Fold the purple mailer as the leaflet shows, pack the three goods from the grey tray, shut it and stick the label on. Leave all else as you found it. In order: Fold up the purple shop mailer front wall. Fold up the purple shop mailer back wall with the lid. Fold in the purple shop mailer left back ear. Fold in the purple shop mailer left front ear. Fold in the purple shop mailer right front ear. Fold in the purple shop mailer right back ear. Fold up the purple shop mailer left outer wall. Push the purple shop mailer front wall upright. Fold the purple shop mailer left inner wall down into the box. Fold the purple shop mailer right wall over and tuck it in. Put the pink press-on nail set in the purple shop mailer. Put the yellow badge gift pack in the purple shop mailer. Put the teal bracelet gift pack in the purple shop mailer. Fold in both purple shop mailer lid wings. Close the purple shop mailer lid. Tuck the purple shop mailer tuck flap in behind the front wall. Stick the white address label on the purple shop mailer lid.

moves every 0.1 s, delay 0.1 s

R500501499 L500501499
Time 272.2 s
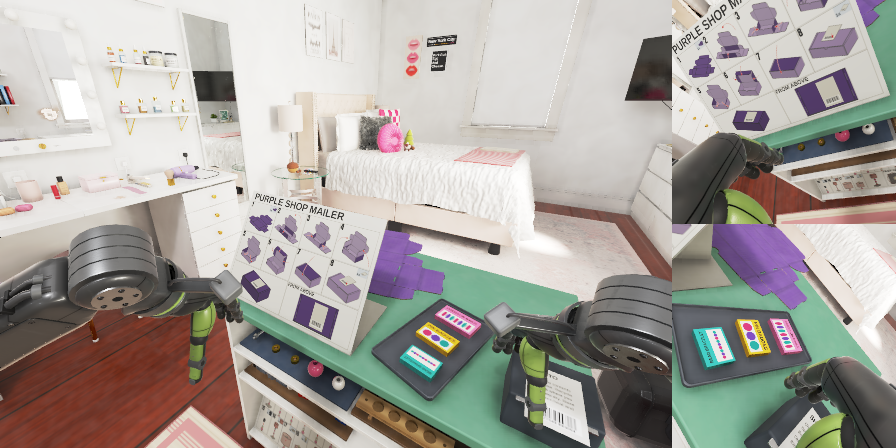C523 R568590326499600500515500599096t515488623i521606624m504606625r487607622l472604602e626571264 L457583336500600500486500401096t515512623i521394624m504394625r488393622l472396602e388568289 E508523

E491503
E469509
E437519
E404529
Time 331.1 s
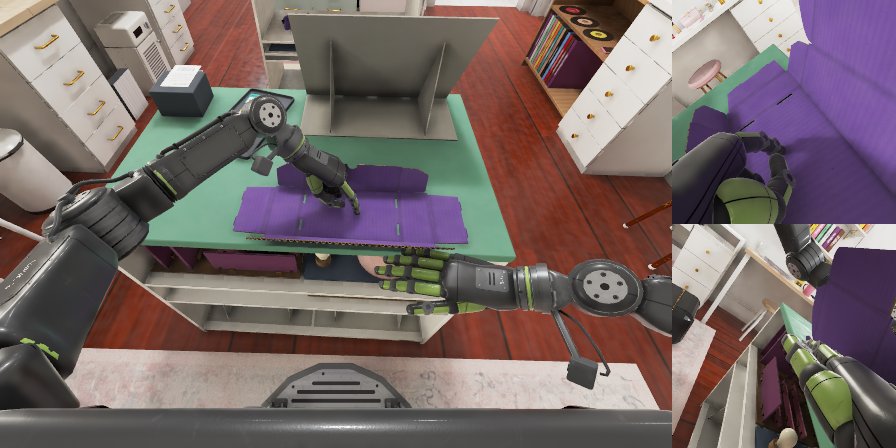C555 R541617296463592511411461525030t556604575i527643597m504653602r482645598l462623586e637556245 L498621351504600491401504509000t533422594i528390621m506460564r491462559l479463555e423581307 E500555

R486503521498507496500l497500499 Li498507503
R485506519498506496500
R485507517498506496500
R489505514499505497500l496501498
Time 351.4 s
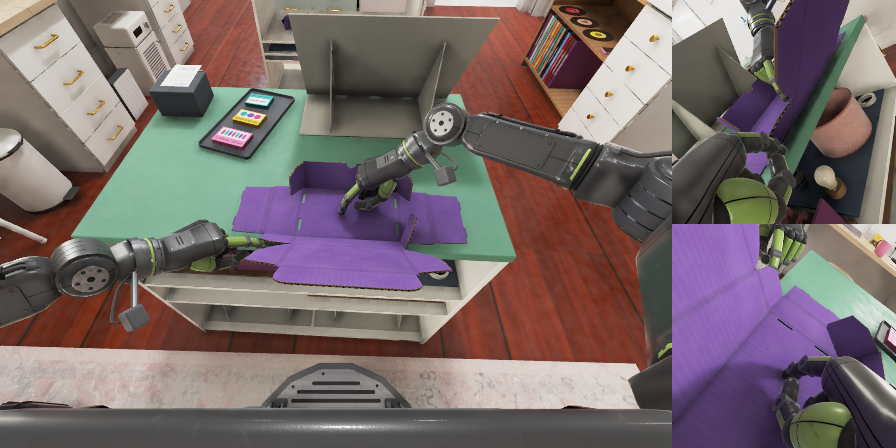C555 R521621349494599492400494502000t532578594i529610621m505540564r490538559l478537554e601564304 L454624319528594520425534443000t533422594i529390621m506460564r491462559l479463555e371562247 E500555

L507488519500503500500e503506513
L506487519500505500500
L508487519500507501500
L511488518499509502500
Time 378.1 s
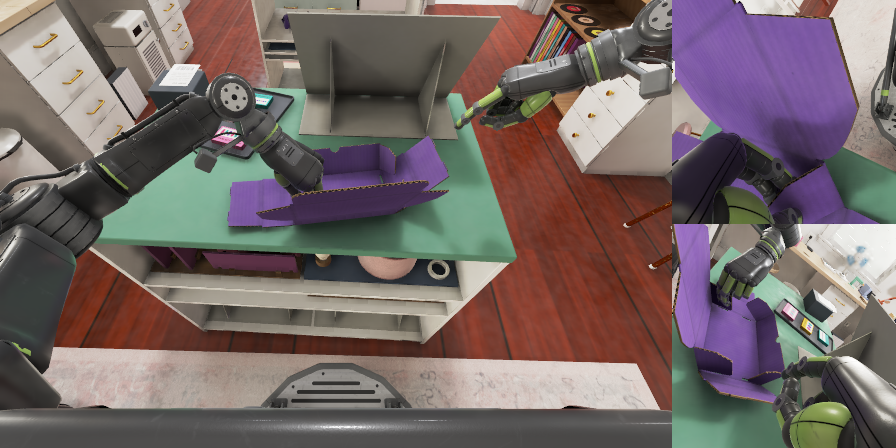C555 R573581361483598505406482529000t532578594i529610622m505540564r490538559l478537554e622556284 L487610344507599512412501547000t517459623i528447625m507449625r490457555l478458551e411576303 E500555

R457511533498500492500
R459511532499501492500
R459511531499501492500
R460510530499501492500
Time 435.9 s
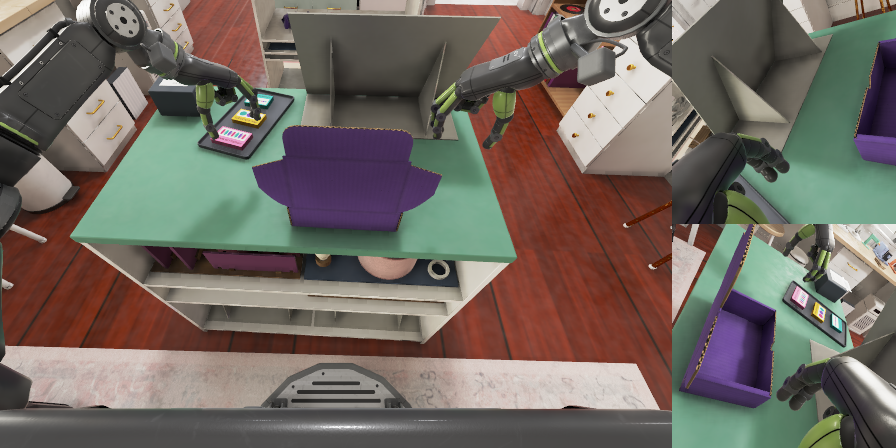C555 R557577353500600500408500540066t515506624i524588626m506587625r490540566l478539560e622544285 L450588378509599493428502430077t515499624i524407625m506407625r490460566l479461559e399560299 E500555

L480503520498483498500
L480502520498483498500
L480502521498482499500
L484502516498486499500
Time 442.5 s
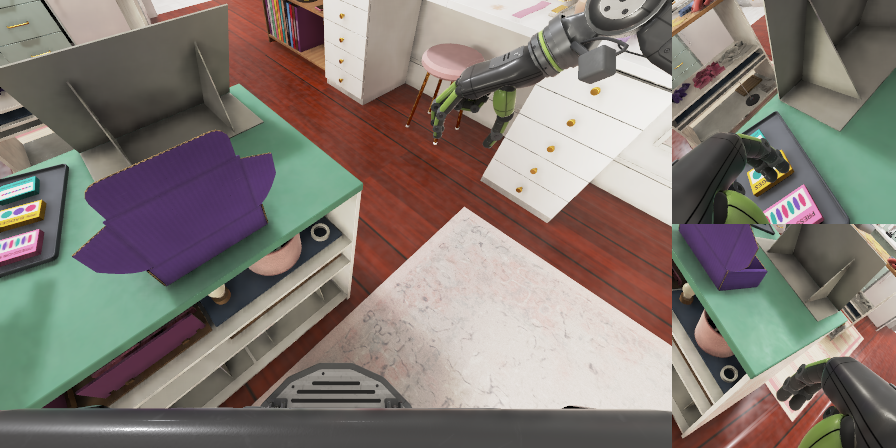C555 R557576353500600500408500540066t515506624i524588626m506587625r490540566l478539560e622544286 L359589312517598506533500405077t515499624i524407625m506407625r490460566l479461559e375537213 E500555

L493500482500496500500 B499504482
L494500483500496501500 B499503482
L495501484500497500500 B499503483
L496501484500497500500 B499503484
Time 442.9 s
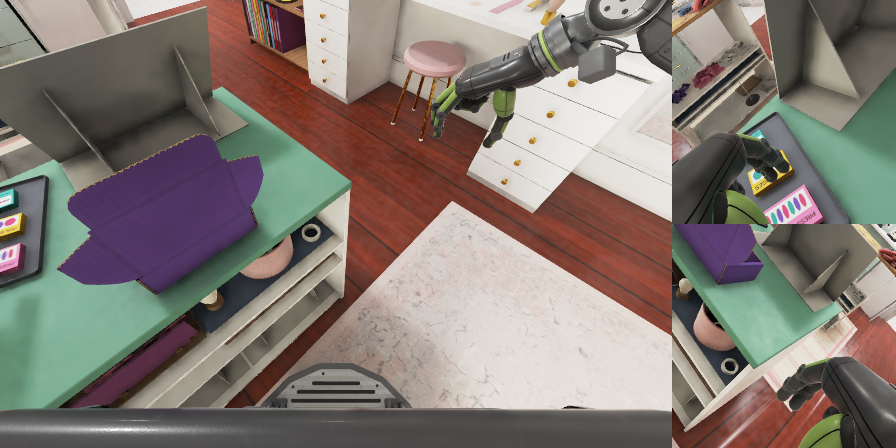C555 R557576353500600500408500540066t515506624i524588626m506587625r490540566l478539560e622544286 L356588305516598507538500407077t515499624i524407625m506407625r490460566l479461559e377535207 E500555

L496500485500497500500 B499503485
L496500486500497500500 B499502485
L496501487500497500500 B499502486
L497501487500497500500 B500502487
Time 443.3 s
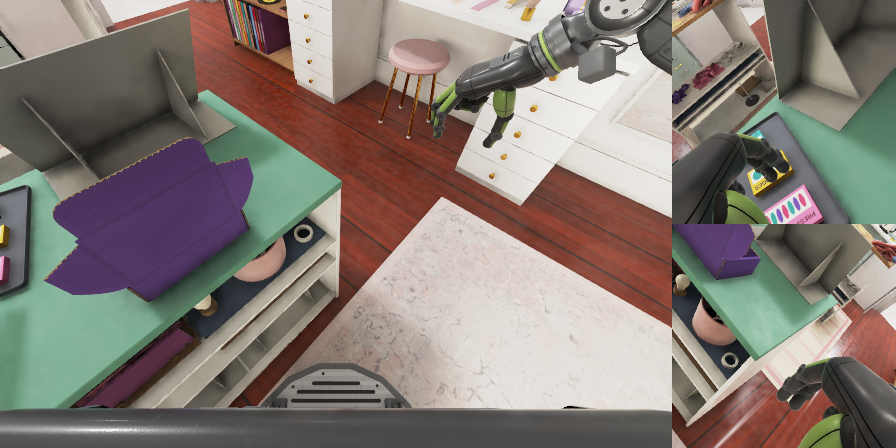C555 R557576353500600500408500540066t515506624i524588626m506587625r490540566l478539560e622544286 L354588298516598508542501409077t515499624i524407625m506407625r490460566l479461559e380534202 E500555

L497501488 B500503488
L497501489499498500500 B499502489
L498501490499498500500 B499502490
L499500490500498500500 B499502490
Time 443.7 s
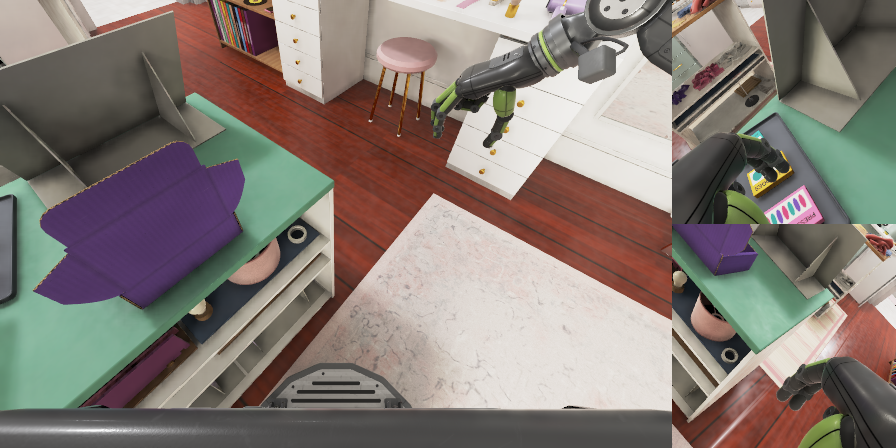C555 R557576353500600500408500540066t515506624i524588626m506587625r490540566l478539560e622544286 L352589293516598508545500411077t515499624i524407625m506407625r490460566l479461559e383533198 E500555

L499500492 B500502491
L499501494500499500500 B500501492
L499501494500498500500 B500501494
L499500495 B499501495
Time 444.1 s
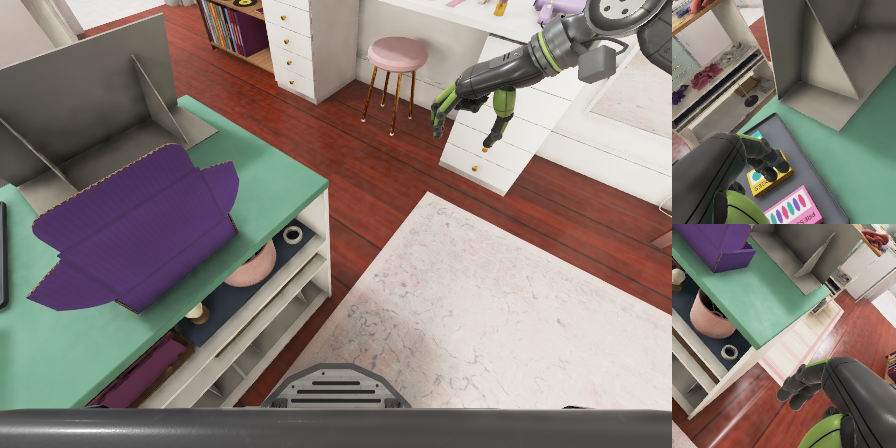C555 R557576353500600500408500540066t515506624i524588626m506587625r490540566l478539560e622544286 L351589289516598509547500412077t515499624i524407625m506407625r490460566l479461559e384533195 E500555

L499500496 B500501495
L500501496500499500500 B500500496
L500501498 B500500498
L501500499 B500500499
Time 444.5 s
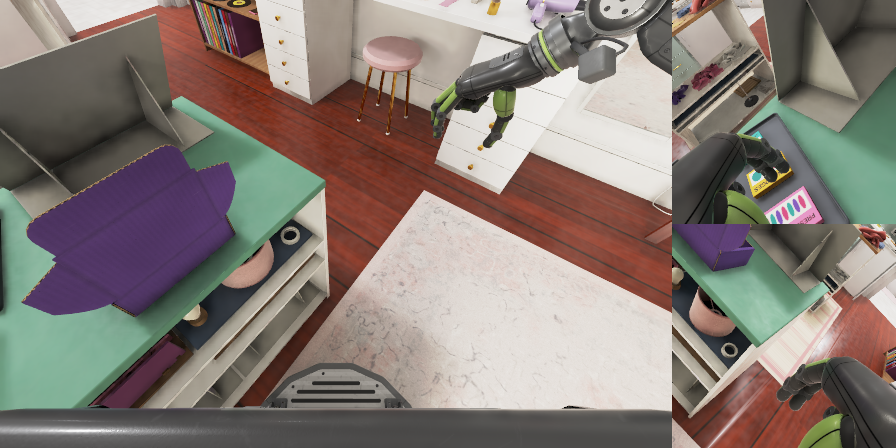C555 R557576353500600500408500540066t515506624i524588626m506587625r490540566l478539560e622544286 L351589287516598509549500413077t515499624i524407625m506407625r490460566l479461559e386533194 E500555

hold
L500501500
hold
hold
hold
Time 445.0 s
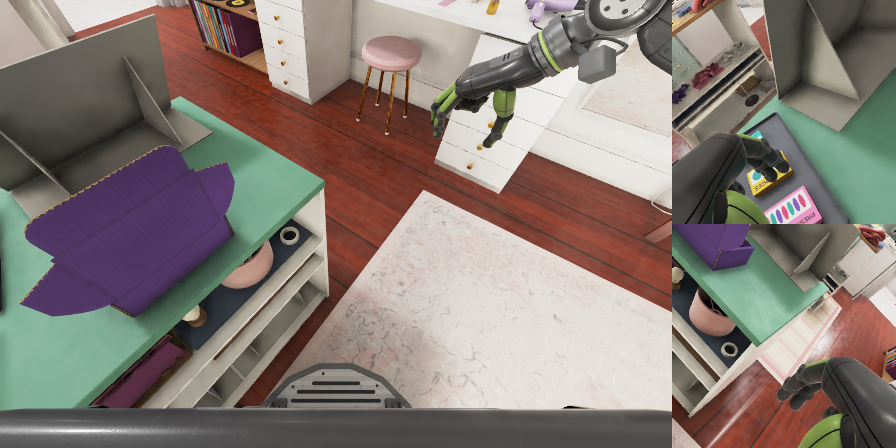C555 R557576353500600500408500540066t515506624i524588626m506587625r490540566l478539560e622544286 L350589287516598509549500413077t515499624i524407625m506407625r490460566l479461559e386533193 E500555

E507500
E529499
E561497
E595495
E622494
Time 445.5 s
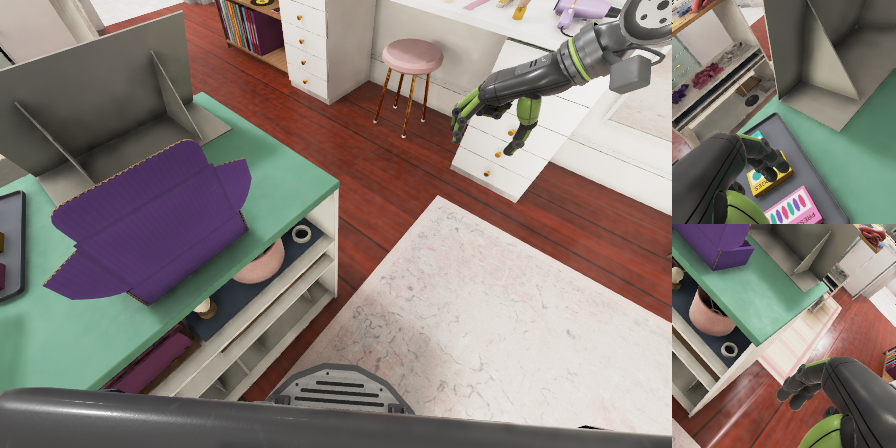C554 R574576344500600500416500554066t515506624i524588626m506587625r490540566l478539560e628544267 L360589309517598507535500406077t515499624i524407625m506407625r490460566l479461559e381533212 E509555

E637493
E638493
E624493
E598495
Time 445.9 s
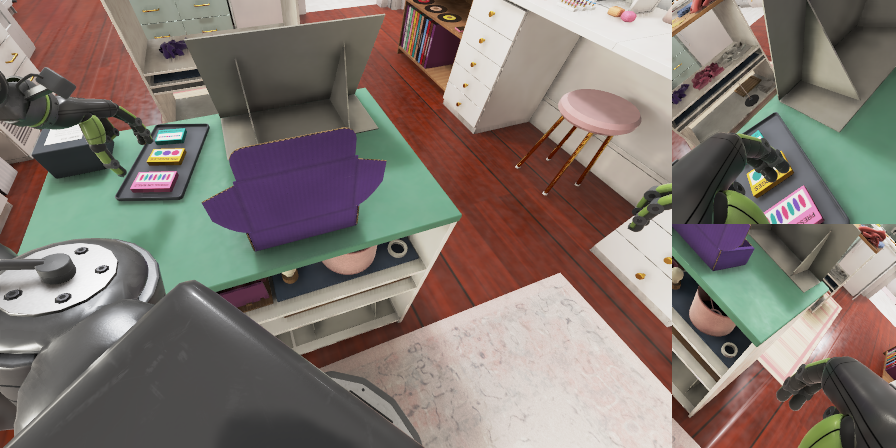C553 R619577295500600500452500588066t515506624i524588626m506587625r490540566l478539560e629544202 L415589368518598498486500401077t515499624i524407625m506407625r490460566l479461559e386533273 E538553

E562497
hold
hold
hold
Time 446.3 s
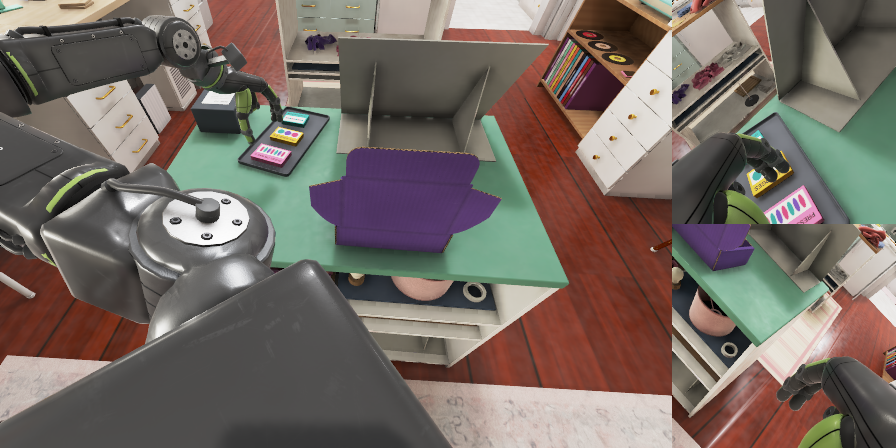C552 R633577253500600500484500599066t515506624i524588626m506587625r490540566l478539560e612545161 L465589390516598492453500412077t515499624i524407625m506407625r490460566l479461559e406534310 E557552

hold
hold
hold
L497511511500497500500
L494521523500494501500
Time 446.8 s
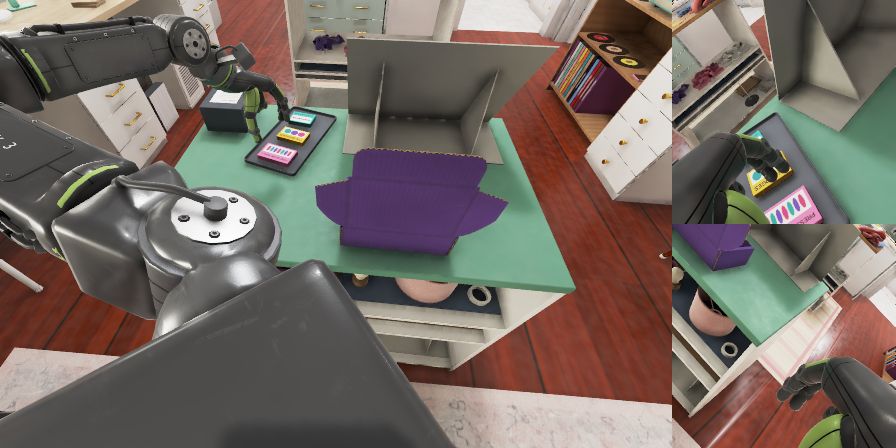C552 R633577251500600500485500599066t515506624i524588626m506587625r490540566l478539560e611545160 L467590391516598492453500412077t515499624i524407625m506407625r490460566l479461559e407534311 E558552

L493525528500494501500
L493523527500494501500
L496514516
hold
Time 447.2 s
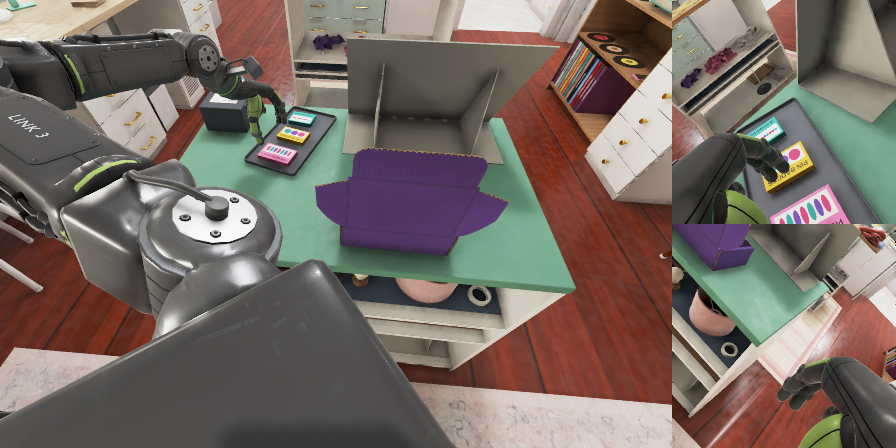C552 R633577251500600500485500599066t515506624i524588626m506587625r490540566l478539560e611545160 L464600403516598492461499408077t515499624i524407625m506407625r490460566l479461559e411536320 E558552

L500500499
hold
L500503499
L500517500
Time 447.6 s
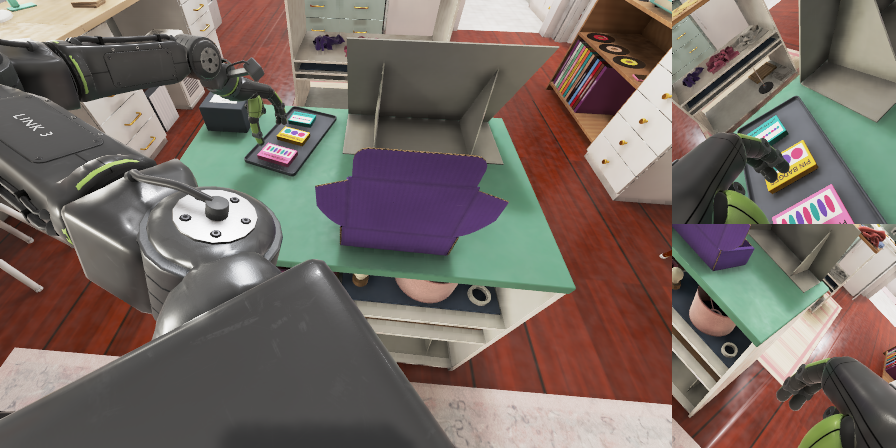C552 R633577251500600500485500599066t515506624i524588626m506587625r490540566l478539560e611545160 L464600403516599493461500408077t515499624i524407625m506407625r490460566l479461559e411536320 E558552

L500531499
L500533499
L500527499
L500522499501499500500
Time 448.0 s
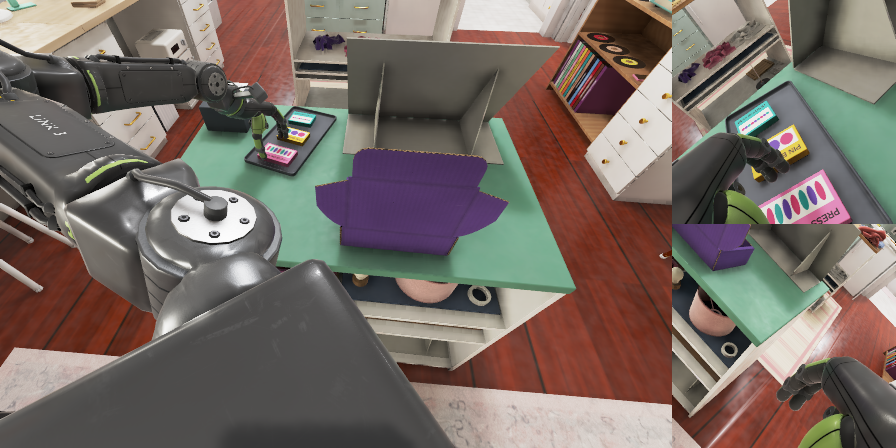C552 R633577251500600500485500599066t515506624i524588626m506587625r490540566l478539560e611545160 L463611403516598493461499408077t515499624i524407625m506407625r490460566l479461559e412538322 E558552

L500519499
L500512499
L500504500
hold
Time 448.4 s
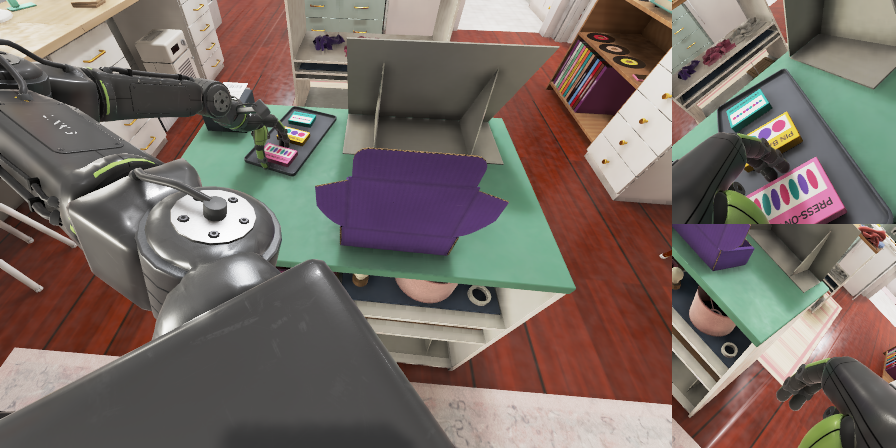C552 R633577251500600500485500599066t515506624i524588626m506587625r490540566l478539560e611545160 L463617403516599493462500408078t516500624i524407625m506407625r490460566l479461559e413540324 E558552

hold
Lt499498500i500507500m500505500
hold
Li500506500m500505500
Li500506500m500505500
Li500506500m500505500
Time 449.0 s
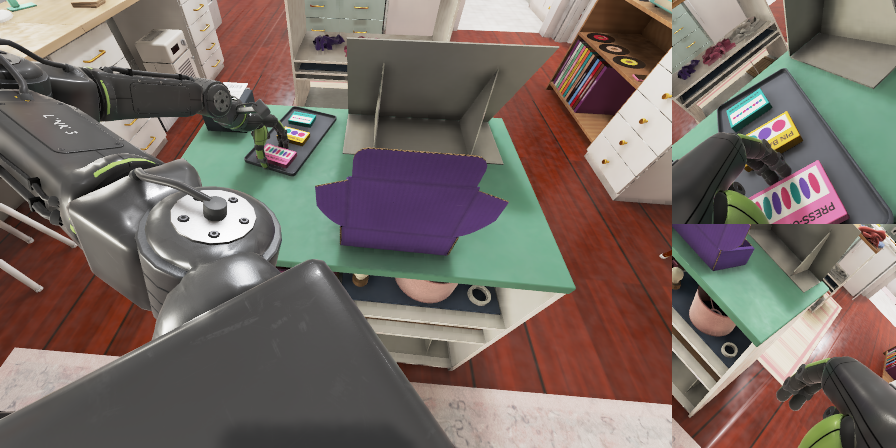C552 R633577251500600500485500599066t515506624i524588626m506587625r490540566l478539560e611545160 L463617403516599493462500408072t515500624i524414625m506412625r490460566l479461559e413540324 E558552

Li500506500m500505500
Li500505500m500505500
Li500505500m500505500
Li500505500m500505500
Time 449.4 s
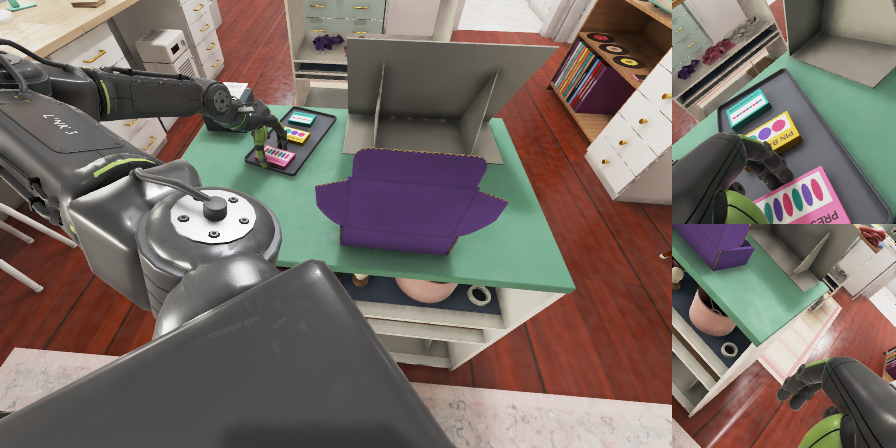C552 R633577251500600500485500599066t515506624i524588626m506587625r490540566l478539560e611545160 L463617403516599493462500408066t515500624i524421625m506418625r490460566l479461559e413540324 E558552

Li500505500m500505500
Li500504500m500505500
Li500504500m500505500
Li500504500m500505500
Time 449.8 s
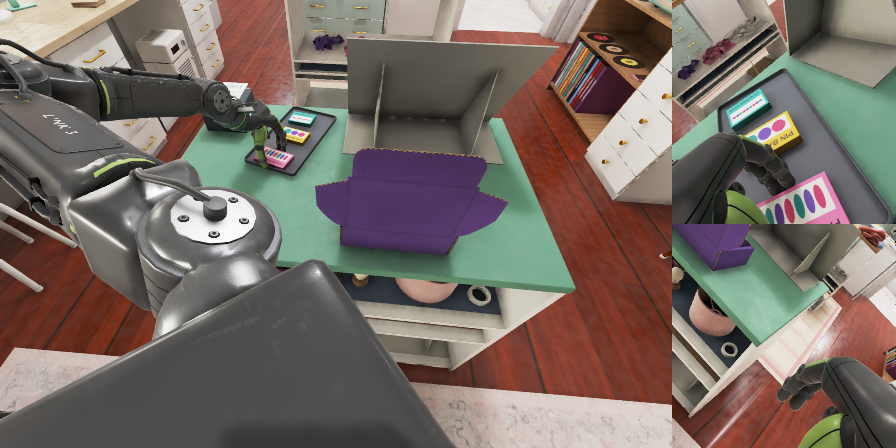C552 R633577251500600500485500599066t515506624i524588626m506587625r490540566l478539560e611545160 L463617403516599493462500408059t515500624i524426625m506425625r490460566l479461559e413540324 E558552

Li500504500m500505500
Li500504500m500505500
Li500504500m500505500
Lt500495501i500499500m500501500
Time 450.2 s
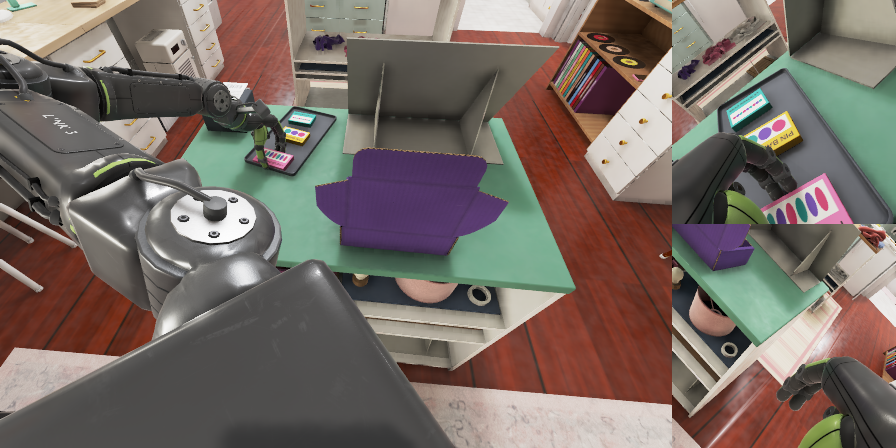C552 R633577251500600500485500599066t515506624i524588626m506587625r490540566l478539560e611545160 L463617403516599493462500408054t516500624i524431625m506431626r490460566l479461559e413540324 E558552

Lt500488501i500502500m500503499r500500499l500500499
Li499502499r500500497l500499498
Lt500489500
Li500503499r500500497l501499498
Lt499491500m500504498r500499498l501500498
Lr500499498
Lt499489500i499504499r500499498
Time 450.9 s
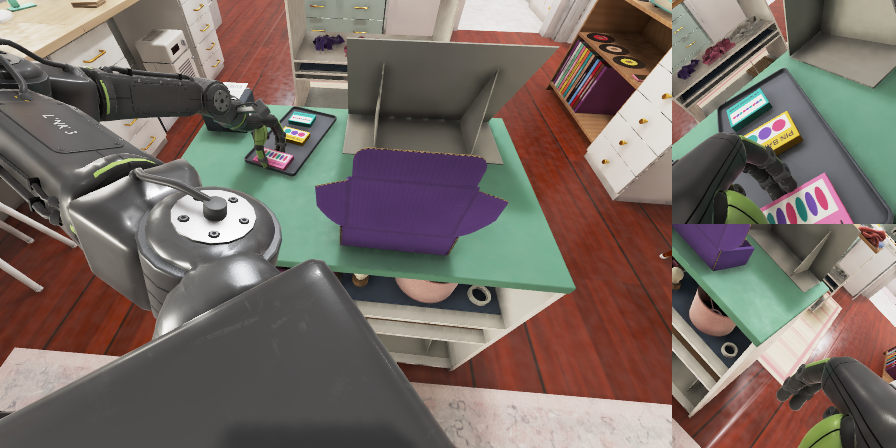C552 R633577251500600500485500599066t515506624i524588626m506587625r490540566l478539560e611545160 L463617403516599493461500408053t516498624i524431625m506431626r490460563l479460556e413540324 E558552

Lt499488500m500505498l500500499
Lt500486500i499505499r500499498l500499498
hold
Lt500483500i500507499m500507498r500499498l500499498
hold
Lt500481500i499508499m499509498r500500498
Lt500479499i499509498r499500498l500500499
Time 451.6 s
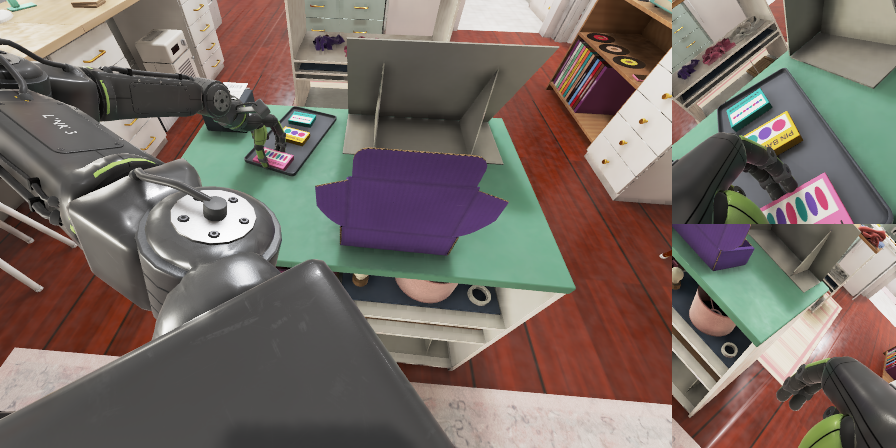C552 R633577251500600500485500599066t515506624i524588626m506587625r490540566l478539560e611545160 L463617403516599493462500408052t516498624i524431625m507431625r490458559l478459553e413540324 E558552

L501495500
L502484499500501500500
L506476496500504500500m500509497r500499499l500499499
L513475489500508500500
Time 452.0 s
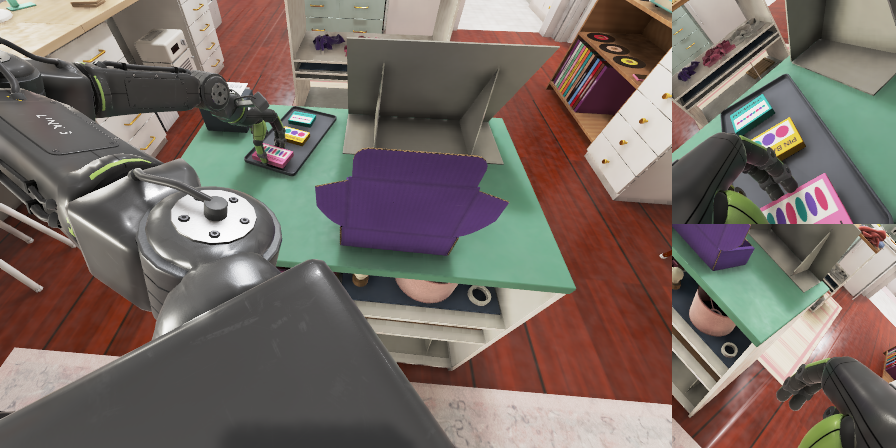C552 R633577251500600500485500599066t515506624i524588626m506587625r490540566l478539560e611545160 L463613402515599493460500408051t515497624i524431625m506431626r489458557l478459552e412539323 E558552

L519476484500513499500
L524478480500517499500
L527479477500518500500
L527479476500518500500
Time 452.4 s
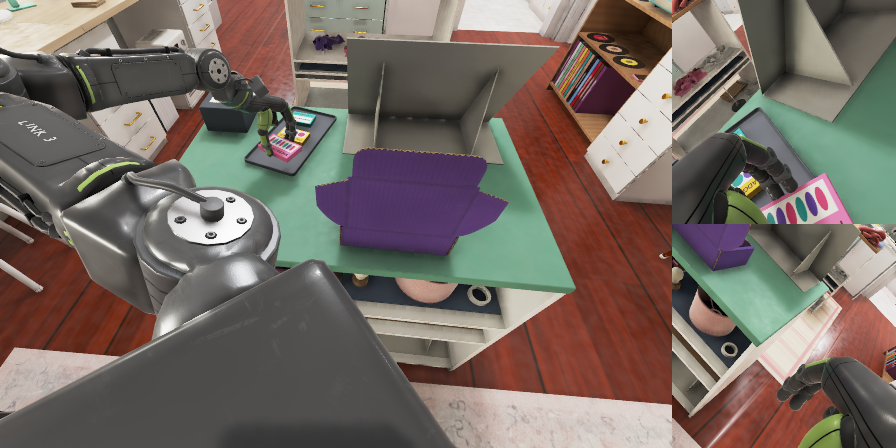C552 R633577251500600500485500599066t515506624i524588626m506587625r490540566l478539560e611545160 L472602395514598490442500418051t515497624i524431625m506431626r490457557l478458551e410539320 E558552

L526481476500519500500
L525484476500519499500
L523490476499519499500
L519495475499519500500
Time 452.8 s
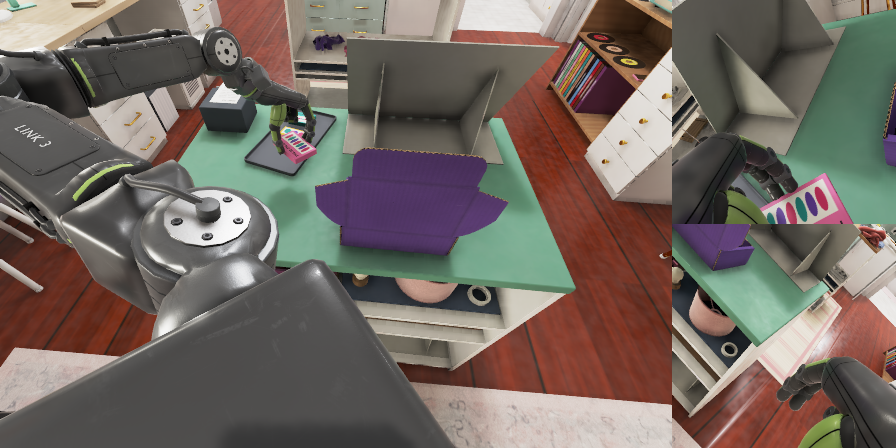C552 R633577251500600500485500599066t515506624i524588626m506587625r490540566l478539560e611545160 L483594385511599487422501438051t515497624i524431625m506431626r490457557l478458551e410540320 E558552

L517499475500519500500
L517500474500518500500
L517500474499518500500
L516500474499519500500
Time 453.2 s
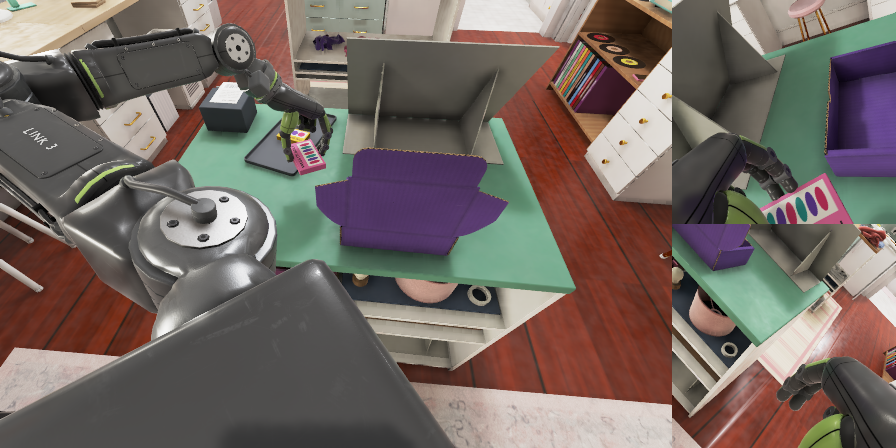C552 R633577251500600500485500599066t515506624i524588626m506587625r490540566l478539560e611545160 L490594373506599484407500462051t515497624i524431625m506431626r490457557l478458551e411542322 E558552

L516500474500519500500t502479500r500500499
L516500474500519500500
L517500474499518499500e506507510
L517501474499518500500e508506512
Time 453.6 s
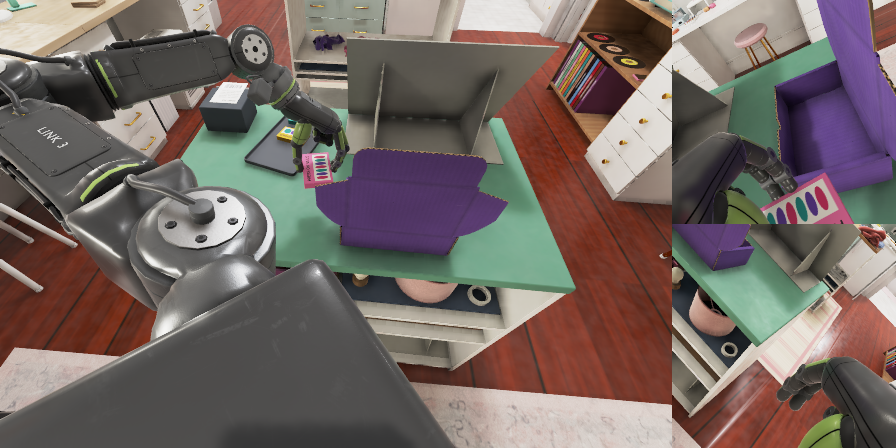C552 R633577251500600500485500599066t515506624i524588626m506587625r490540566l478539560e611545160 L497593362502599483400500490051t516497624i524431625m506431626r490457556l478458551e413544325 E558552

L520501476500517500500e512505516
L526501479500515500500
L535502482500511500500
L543504486500507500500
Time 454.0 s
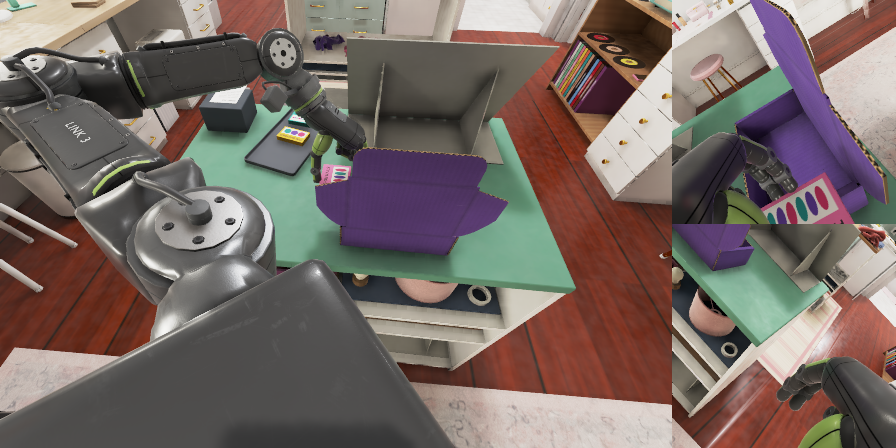C552 R633577251500600500485500599066t515506624i524588626m506587625r490540566l478539560e611545160 L507593352497599483401500514051t516497624i524431625m506431626r490457556l478458551e418546332 E558552

L549504488500504500500
L551503489500503500500
L540503491500503499500
L519502495500501499500
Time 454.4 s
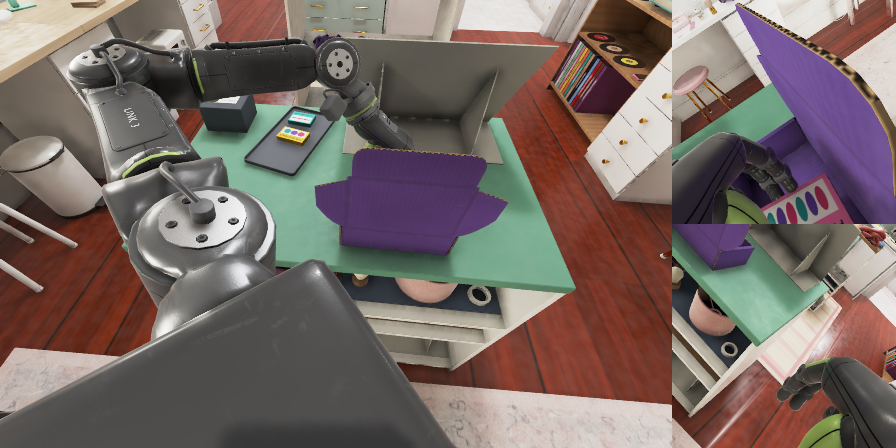C552 R633577251500600500485500599066t515506624i524588626m506587625r490540566l478539560e610545160 L527595347496598483402499521051t516497624i524431625m506431626r490457556l478458551e432549346 E558552

hold
hold
hold
L502513500
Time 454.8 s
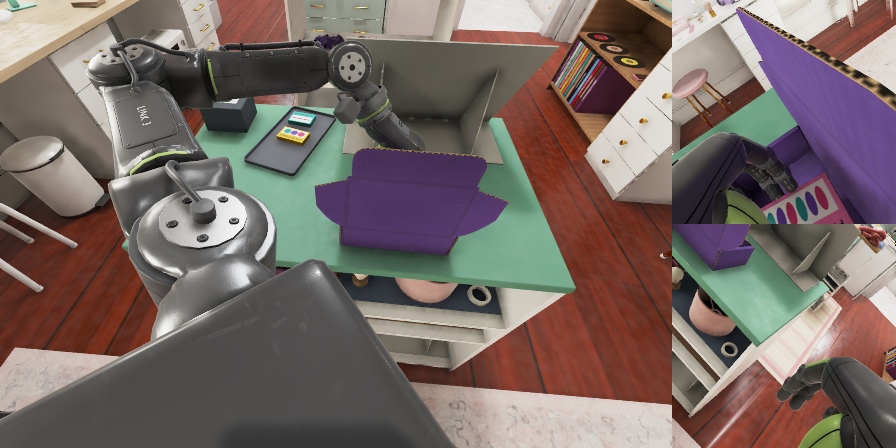C552 R633577251500600500485500599066t515506624i524588626m506587625r490540566l478539560e611545160 L530595347496598483402500521051t516497624i524431625m506431626r490457556l478458551e436549349 E558552

L504525499
L504530498
L504528498
L503525499
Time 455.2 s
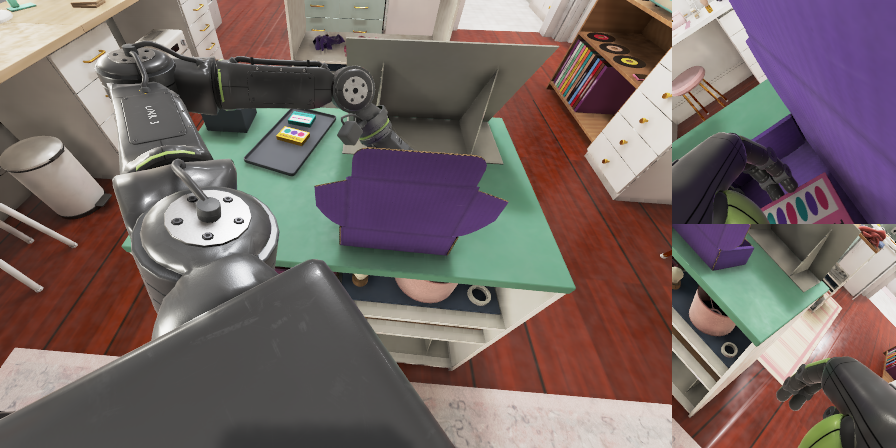C552 R633577251500600500485500599066t515506624i524588626m506587625r490540566l478539560e610545160 L531605347496598483402500521051t516497624i524431625m506431626r490457556l478458551e437550349 E558552

L502521499
L501516499t500480499
L500512499
L500509499
